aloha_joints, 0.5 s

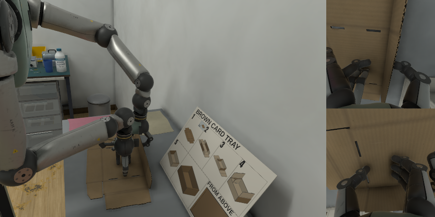R joints -5 2 -24 102 -1 -96 -53, 396 -83 21, 0 0 -100, 19 98 0, 49, tips 0 -34 145, 23 33 147, 0 33 147, -23 33 147. L joints 75 4 -115 72 -63 -3 -29, 475 5 40, -7 1 -100, 99 -16 -7, 41, tips 0 31 129, 23 -103 129, 0 -28 131, -23 -103 129. Torso joints 856. Base. Camera 202 -793 670, 39 80 -45, 91 -41 8
[1.307, 0.062, -2.001, 1.256, -1.103, -0.055, -0.505, 0.33, 0.000, 0.031, 0.129, 0.023, -0.103, 0.129, 0.000, -0.028, 0.131, -0.023, -0.103, 0.129, -0.085, 0.034, -0.427, 1.779, -0.023, -1.683, -0.934, 0.39, 0.000, -0.034, 0.145, 0.023, 0.033, 0.147, 0.000, 0.033, 0.147, -0.023, 0.033, 0.147, 0.856, 0.000, 0.000, 0.000]

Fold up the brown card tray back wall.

[1.308, 0.103, -2.006, 1.389, -1.104, -0.111, -0.420, 0.32, 0.000, 0.029, 0.129, 0.023, -0.102, 0.129, 0.000, -0.028, 0.130, -0.023, -0.102, 0.129, -0.091, 0.037, -0.424, 1.743, -0.021, -1.636, -0.933, 0.41, 0.000, -0.035, 0.146, 0.023, 0.043, 0.149, 0.000, 0.035, 0.148, -0.023, 0.032, 0.147, 0.854, 0.000, 0.000, 0.000]
